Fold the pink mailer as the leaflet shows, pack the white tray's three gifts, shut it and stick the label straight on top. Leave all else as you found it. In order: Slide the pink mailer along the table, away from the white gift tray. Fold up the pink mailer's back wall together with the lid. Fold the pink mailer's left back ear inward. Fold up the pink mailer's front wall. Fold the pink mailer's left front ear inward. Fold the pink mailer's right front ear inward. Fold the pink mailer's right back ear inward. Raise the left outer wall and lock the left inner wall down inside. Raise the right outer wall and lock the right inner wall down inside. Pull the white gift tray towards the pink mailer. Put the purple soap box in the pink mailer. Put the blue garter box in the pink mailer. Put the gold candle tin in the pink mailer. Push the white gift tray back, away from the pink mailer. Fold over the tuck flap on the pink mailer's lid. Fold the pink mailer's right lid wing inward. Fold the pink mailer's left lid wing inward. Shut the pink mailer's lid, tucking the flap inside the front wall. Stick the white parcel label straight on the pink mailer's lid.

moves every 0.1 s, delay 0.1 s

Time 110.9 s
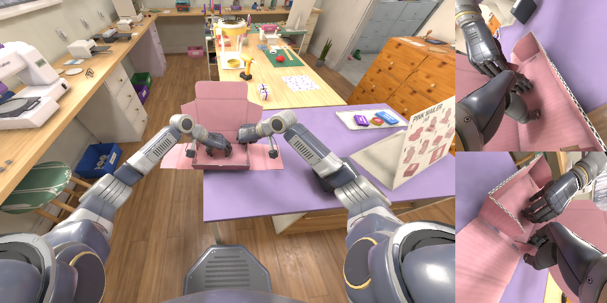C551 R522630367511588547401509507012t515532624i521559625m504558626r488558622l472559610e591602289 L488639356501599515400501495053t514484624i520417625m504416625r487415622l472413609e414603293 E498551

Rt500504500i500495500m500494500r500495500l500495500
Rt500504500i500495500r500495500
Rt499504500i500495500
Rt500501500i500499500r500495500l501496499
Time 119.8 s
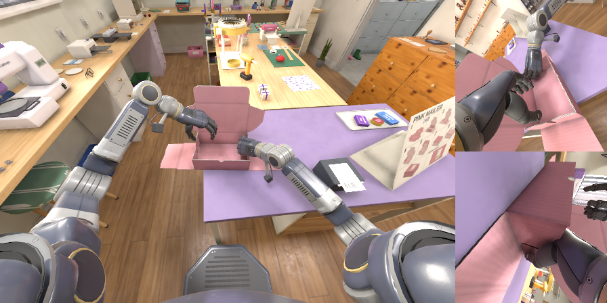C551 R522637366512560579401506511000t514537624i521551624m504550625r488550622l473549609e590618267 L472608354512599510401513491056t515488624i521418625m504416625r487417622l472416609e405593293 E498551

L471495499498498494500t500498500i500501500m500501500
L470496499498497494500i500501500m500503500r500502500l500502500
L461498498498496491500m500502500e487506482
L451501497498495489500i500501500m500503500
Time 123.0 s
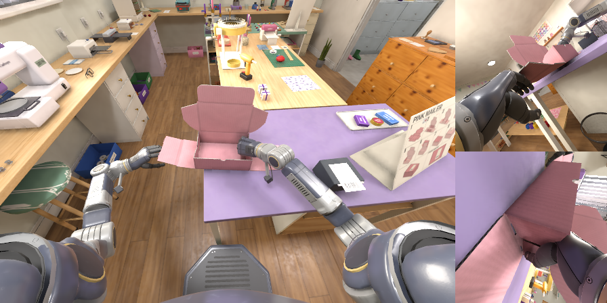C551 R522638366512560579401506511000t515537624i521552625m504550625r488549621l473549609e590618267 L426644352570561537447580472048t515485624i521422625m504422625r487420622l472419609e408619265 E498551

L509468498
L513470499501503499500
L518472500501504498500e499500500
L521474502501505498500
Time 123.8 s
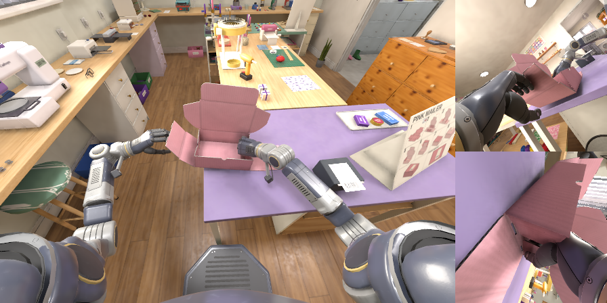C551 R522638366512560579401506511000t515537624i521552625m504549625r488549621l473549609e590618267 L441620353578556528445582485048t515485624i521422625m504422625r487420622l472419609e409619266 E498551

L528491508506512500500
L527494508507511501500
L526497508507510500500i500498500
L523502507505509498500
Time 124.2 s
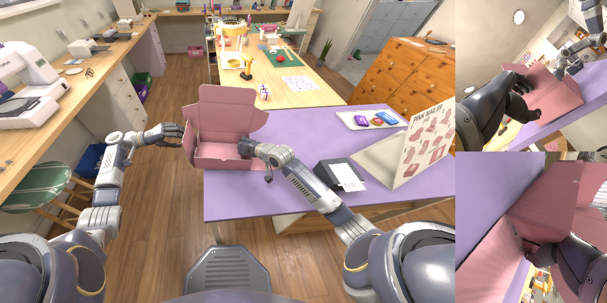C551 R522638366512560579401506511000t515537624i521552625m504550625r488549621l473549609e590618267 L453616356582554520444583503048t515485624i521423625m504421625r487420622l472419609e410615276 E498551

L520507506504509496500i499497501
L517510506504509495500
L515512506503508495500
L513511504502505500500
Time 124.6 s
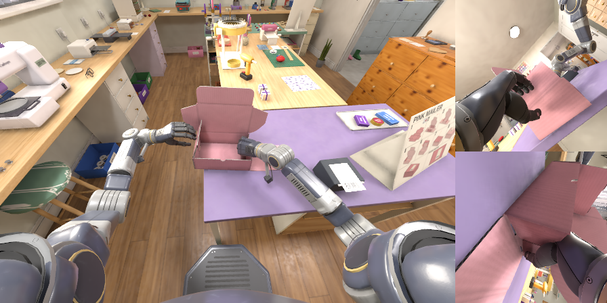C551 R522638366512560579401506511000t515537624i521552625m504550625r488549621l473549609e590618267 L461619359587547511451586516049t515485624i521421626m504421625r487420622l472419609e415610286 E498551

L512508502501501506500i500499500
L511506500500498513500e492503493
L510505500500496517500i501499500
L509504499500496519500
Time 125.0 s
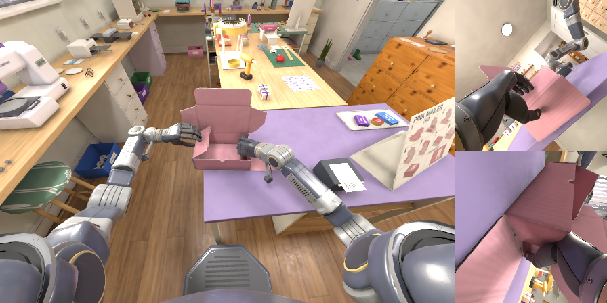C551 R522638366513560579401506511000t515537624i521552625m504550625r488549621l473549609e590618267 L465622360581557511442580518049t515485624i520421626m504421625r487420622l472419609e416608289 E498551

L508503500500496519500
L507503500500496518500
L507504500500496518500
L507505500500496519500i500502499
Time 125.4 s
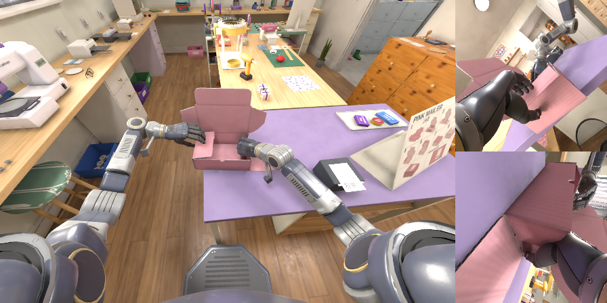C551 R522638366513560579401506511000t515537624i521552625m504550625r488549621l473549609e590618267 L467624360562577515422561514049t515485624i521420626m504421625r487420622l472419609e412609285 E498551

L507506500501496519500
L506506501501496519500e492492501
L505506501500496518500i500503500e492490504
L504506501500496518500
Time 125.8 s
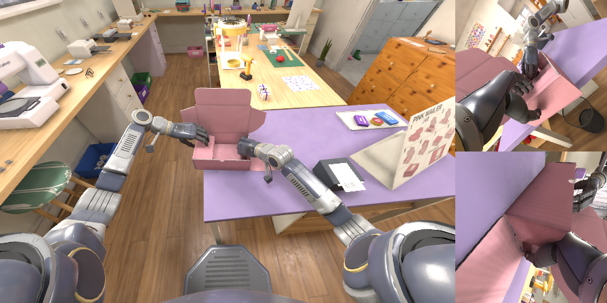C551 R522638366513560579401506511000t515537624i521552625m504550625r488549621l473549609e590618267 L468627360537591519407536509049t515485624i521420625m504421625r487420622l472419609e409607285 E498551

L504506501500496519500
L505506501500496519500
L505506501500496519500i500502501
L504507501500496519500
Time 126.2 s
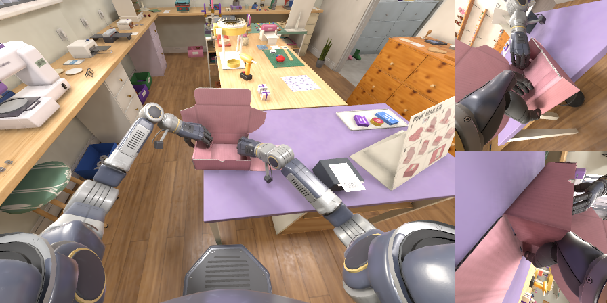C551 R522638366513560579401506511000t515537624i521552625m504550625r488549621l473549609e590618267 L469630361506598520400506503048t515485624i521422625m504421625r487420622l472419609e407601289 E498551

L504506501500496517500
L503504500501498510500
hold
L499501500500500501500
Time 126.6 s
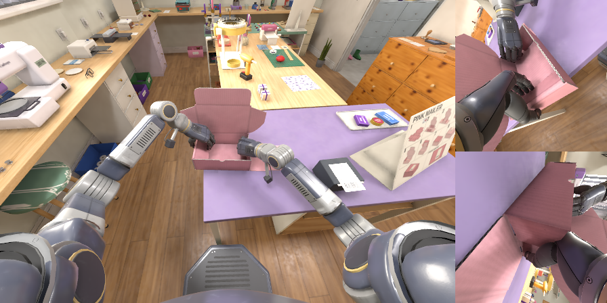C551 R522638366513560579401506511000t515537624i521552625m504550625r488549621l473549609e590618267 L470631361490597521401490499048t515485624i521423626m504421625r487420622l472419609e408598293 E498551

hold
L500500500i499501500
Lt500497500i500501500m500503500r500503500l500503500
L500500500502500499500t500494500i500504500m500502500r500507500l500507500
L499501500504501498500t500493499i500505499l500506500
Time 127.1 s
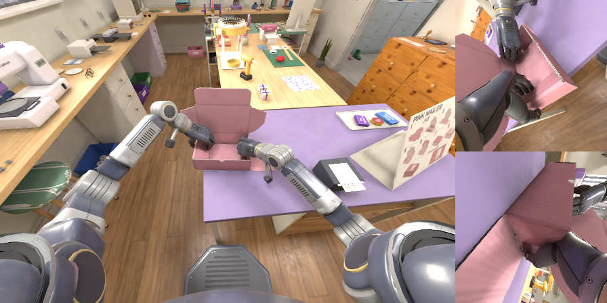C551 R522638366513560579401506511000t515537624i521552625m504550625r488549621l473549609e590618267 L469631361490597521401490499047t515484624i521422626m504422625r487421622l472420609e408598293 E498551

L498501500504501498500t500493499i500506499m500502499r500506500l500505500
L498501501504501498500i500506499
L498501501505501498500m500502500l500502500
L498501501505501498500t500495499i500507499m500502500r500501500e495504493
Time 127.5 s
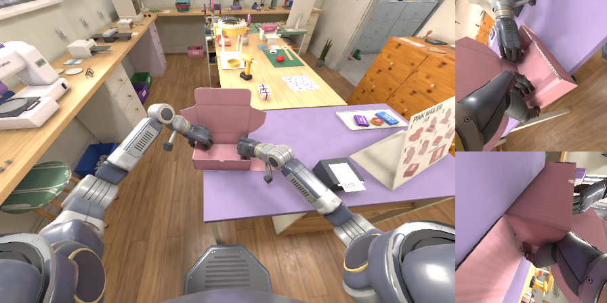C551 R522638366513560579401506511000t515537624i521552625m504550625r488549621l473549609e590618267 L469632361493596527400493500039t515479624i521424625m504425625r487429622l472427609e407600290 E498551

L498501501505501498500t500494499i499507499m500502500r500501500l500501500
L498501500504501498500t500494500m500502500r500502500l500502500
L498501500504501498500t500493499i499507499m500502500
L499501501505501497500t500493499i500508499m500503500r500502500l500502500
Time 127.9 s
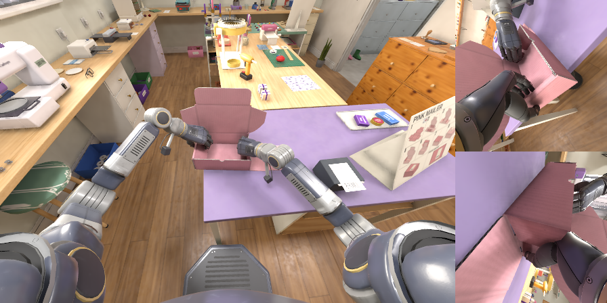C551 R522637366513560579401506511000t515537624i521552625m504550625r488549621l473549609e590618267 L468632362497594534400496501033t516475623i521427625m504427625r487430622l472428609e405602287 E498551

L499501501505501497500t500492499i500509499m500503500r500502500l500502500
L499501501504501498500t500491498i500509498m500503499r500502500l500502500
L499501500504502498500t500489498i500509499m500503500r500503500l500503500
L499501500505502498500t499488497i500509498m500503499
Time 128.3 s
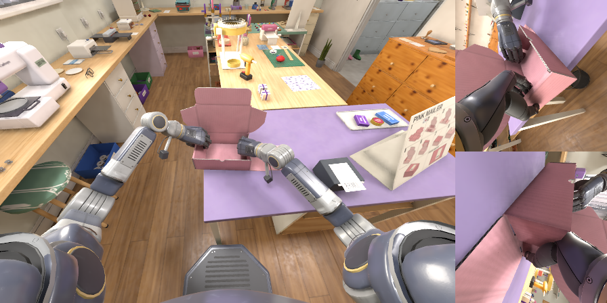C551 R522637366513560579401506511000t515537624i521552625m504550625r488549621l473549609e590618267 L467632363501591541400500503025t516471623i521432625m504431624r487433622l472431609e404606282 E498551

L499501501505501498500t499488497i500509498m500503500r500502500l500502500
L499502501504501498500t500488497i500509498m500504500r500502500l501503500
L500501500504501498500t500488497i499509498m500503500r500502500
L500501500504501498500t500487496i499510497m500504499r500503500l500503500
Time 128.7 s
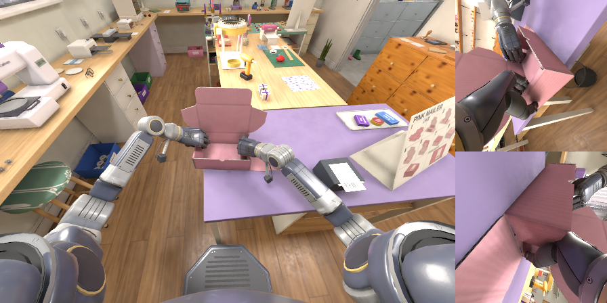C551 R522637366513560579401506511000t515537624i521552625m504550625r488549621l473549609e590618267 L466632363504589546400502505016t516466622i521436624m504434624r487436622l472434609e404608279 E498551

Lt501486495i499510497m500504499r500503500l500502500
L502500500501501499500t501486495i500510497m500504499r500503500l500502500
Lt502486495l500502500
Lt502485495i500508498m500503500r500502500l500502500
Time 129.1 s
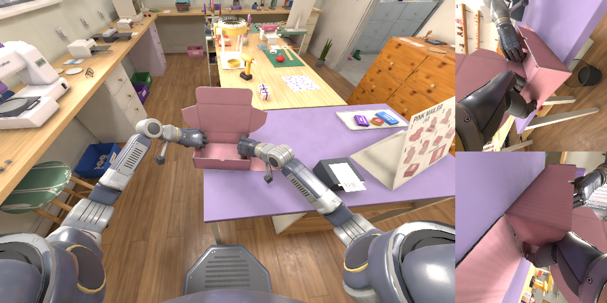C551 R522637366513560579401506512000t515537624i521552625m504550625r488549621l473549609e590618267 L466632364507586550400504506007t515462621i521442623m504439623r487439622l472437609e404610277 E498551

Lt502484494i499508498l500502500
Lt502482493i499510497m500503499r500502500l500502500
Lt502480492i499512496m500504499r500503500l500503500
Lt503479491m500505498r501505498
R502508500 L505500499t503477490i500513495m500505498r501506498
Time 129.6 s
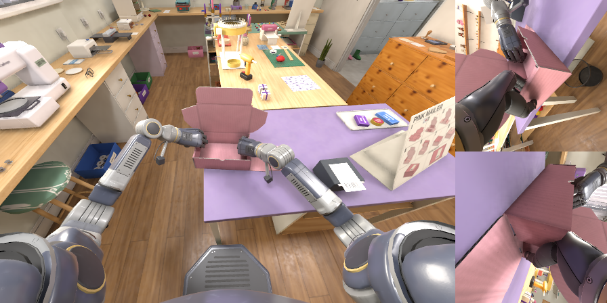C551 R522637366513560579401506512000t515537624i521552625m504550625r488549621l473549609e590618267 L466632364507586550400505506005t515461622i520443624m504441623r487441622l472440609e404610277 E498551

R507508501503498500500 L510500498499499500500t503475489i500514494m501506498l501502499
R513507503503496500500 L516500496499497500500t503474488l501502499
R517506505503495500500 L520500495500496500500t504473487
R518506506503495501500 L520501495500496500500t504472486i499514494l500501500
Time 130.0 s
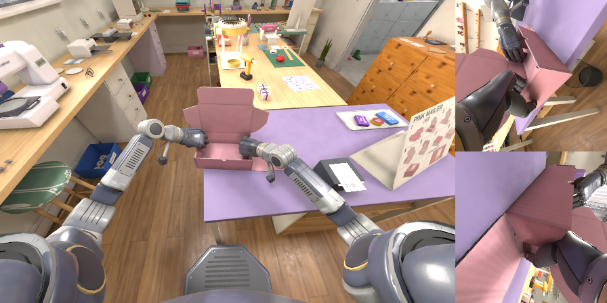C551 R524637366512560580401507509000t515537624i521552625m504550625r488549621l473549609e593616267 L468632363506587550400505504004t515462622i521444624m505443623r488442622l473441609e405610278 E498551

R517505505502495501500 L520501495500496500500t504471486m500506497r500505498
R515505505502495500500 L518500496500496500500t504470486i499515494
R509504503 L512500497t504469485i499516493m500507497l500502500
hold
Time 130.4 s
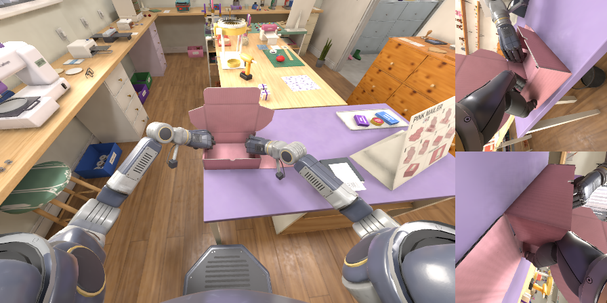C551 R531637368506560580400506503000t515537624i521552625m504550625r488549621l473549609e600609268 L475632361502586550400504498004t515462622i521444624m505443624r487442622l472441609e407612278 E498551

Lt505468483i499517492m500508496r501506497
R500505500 Lt505467482i500518492l501503499
hold
L503501499500500499500t505469484i500517493
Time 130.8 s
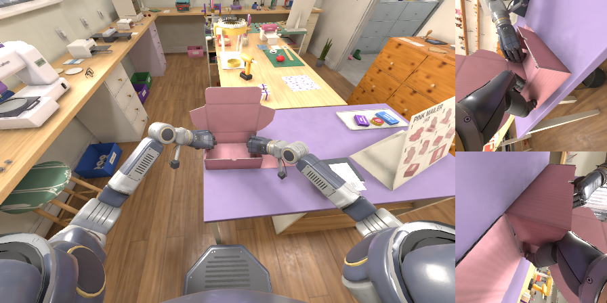C551 R532637369506559580400506503000t515537624i521552625m504550625r488549621l473549609e601609268 L476632361502586550400504497003t515461622i520444624m504443623r487442622l472442609e408612278 E498551

L502503501503501499500t502476489i497512495m500505497r501504498e499502495
L501506502506502498500t501483494i498507497m500503499r500503499l500501500e500505491
L500508503508502498500t501489496i500505498m500502499r500502499
L500510504508503498500t501493498i500503499m500501499
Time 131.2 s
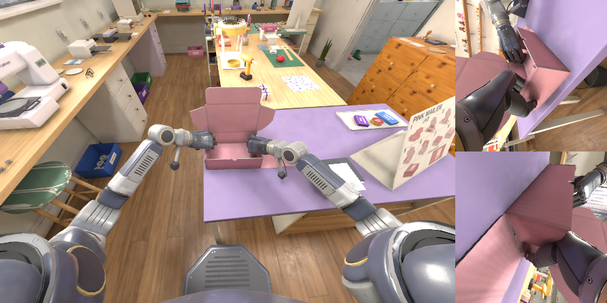C551 R532638369506559580400506503000t515537624i521552625m504550625r488549621l473549609e601609268 L476633362504584554400506499004t515462623i520444624m504443623r487442622l472442609e407613276 E498551

L499512505508503498500t501495499i500502500
L498512506507502498500t501496499i500501500m501500500r500501500
L499511504505501498500t501497499
L499510502i500501499
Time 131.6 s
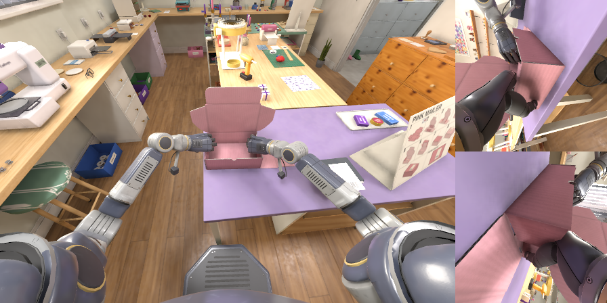C551 R532638369506559580400506503000t515537624i521552625m504550625r488549621l473549609e600609268 L476635364509577564400508505006t515463623i521443625m504442623r487443621l472442610e409617271 E498551

L499508501501500500500t500497500
Lm499498501
Li500500501
hold
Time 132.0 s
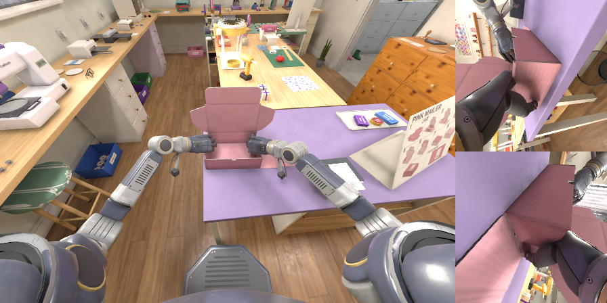C551 R532638369506559580400506503000t515537624i521552625m504550625r488549621l473549609e600609268 L476636364510575565401509505008t514465624i521443624m504441624r487443622l472442609e409618270 E498551

Lt501497499
Lt501493497i500502499m500501500
L498504501t503479491i500509496m500504498r501502499
L498502501t505466483i499516493m501508497r501504498l501502499
L499502501501501500500t506463479i499518491m501509496r501505498l501503499
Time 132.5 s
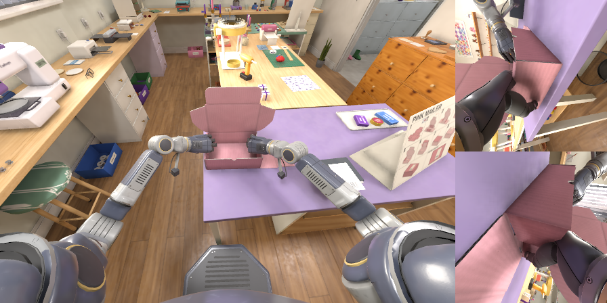C551 R532638369506559580400506503000t515537624i521552625m504550625r488549621l473549609e600609268 L476636364510575565401509505005t515463623i521444625m504442623r487443621l472442610e409618270 E498551

L499502500t506463479i499519491
Lt506463479m500508497
hold
hold
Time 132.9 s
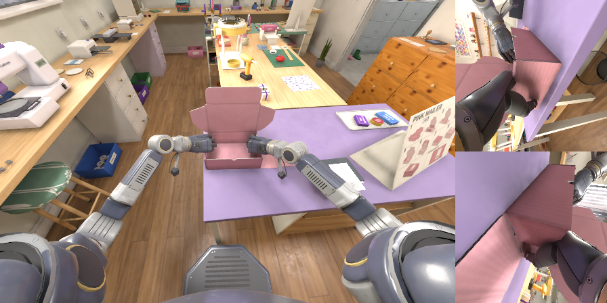C551 R532638369506559580400506503000t515537624i521552625m504550625r488549621l473549609e600609268 L476636364510576565400508505003t515462623i518444624m505443623r488443621l472442609e409617270 E498551

Li503519491
Lt505466482i503518493
L499505501t504472487i503514495m500505498r500503499
L499509500t503476490i502511496m500504498r500502499l501502499
L499513500t502479492i499508497m500503499
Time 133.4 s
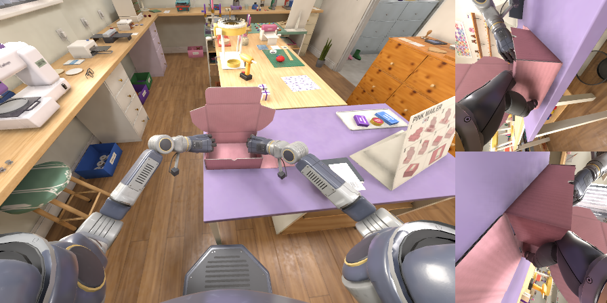C551 R532638369506559580400506503000t515537624i521552625m504550625r488549621l473549609e600609268 L476636364510575565401509505004t515463623i521444625m504443624r488443621l472442609e409617270 E498551

L499516500t502481493i499507497
L498519500i499509496l500501500
L498522501t503482493m500502499
L498522501t503483494i500508497r500502500l501501500
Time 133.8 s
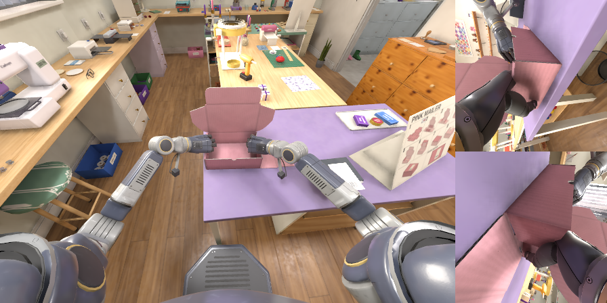C551 R532638370506559580400506503000t515537624i521552625m504550625r488549621l473549609e600609269 L475637365510575565401510504004t513463623i521444625m504443624r487443621l472442609e409618271 E498551

hold
Lt504484494i500507497
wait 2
L498523501t504488496i499506498m500501500
L498525501t504490497i499504499
